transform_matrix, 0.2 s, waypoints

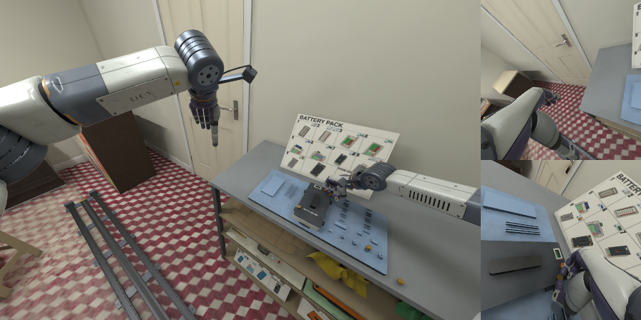R 505 -503 39, 0 1 -100, 100 -4 0, 2, tips 18 34 106, 18 58 107, 7 44 72, -10 40 64, -21 39 58. L 589 -40 341, 0 0 -100, -100 0 0, 96, tips 15 12 123, 21 -106 124, 4 -106 125, -13 -107 122, -28 -104 102. Base. Camera 135 -20 560, 79 -18 -58, -23 -97 0
right matrix: 0.038 0.999 -0.001 0.505 0.999 -0.038 0.007 -0.503 0.007 -0.001 -1.000 0.039; gripper: 0.002; thumb: 0.018 0.034 0.106; index: 0.018 0.058 0.107; middle: 0.007 0.044 0.072; ring: -0.010 0.040 0.064; little: -0.021 0.039 0.058
left matrix: 0.000 -1.000 0.000 0.589 -1.000 0.000 0.000 -0.040 0.000 0.000 -1.000 0.341; gripper: 0.096; thumb: 0.015 0.012 0.123; index: 0.021 -0.106 0.124; middle: 0.004 -0.106 0.125; ring: -0.013 -0.107 0.122; little: -0.028 -0.104 0.102
base: 0.000 0.000 0.000

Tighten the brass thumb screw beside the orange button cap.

right matrix: 0.345 0.939 -0.006 0.503 0.939 -0.345 0.010 -0.503 0.008 -0.010 -1.000 0.038; gripper: 0.000; thumb: 0.018 0.040 0.104; index: 0.019 0.052 0.105; middle: 0.007 0.044 0.067; ring: -0.010 0.040 0.061; little: -0.021 0.039 0.055
base: 0.000 0.000 -0.001
